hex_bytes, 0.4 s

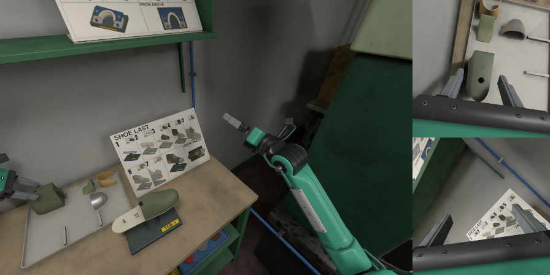R 99 326 508, -61 -7 79, 56 66 50, 110. L -678 588 423, 46 83 32, 57 -1 -82, 63. Base. Head -14 37. Camera 707, 0 61 79, 100 0 0

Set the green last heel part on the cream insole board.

8008008008008008000007757FC9DD8008087F76CF800800800800800
